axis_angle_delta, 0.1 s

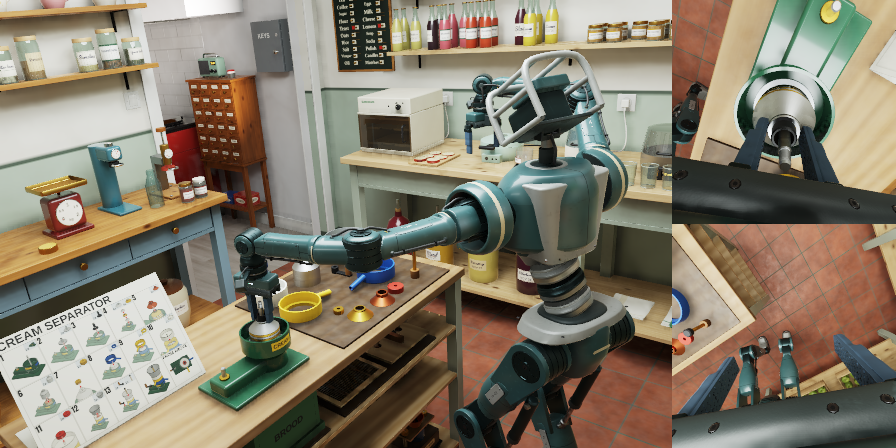R 476 -203 397, 0 0 -100, 0 -100 0, 110. L 306 713 154, 1 -1 -100, 85 53 0, 37. Base. Camera -955 1119 870, 83 -43 -35, -49 -87 -10

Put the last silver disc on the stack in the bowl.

right position: 0.0 0.0 0.0
left position: 0.0 0.0 0.0; gripper: 5.0
base: 0.0 0.0 0.0
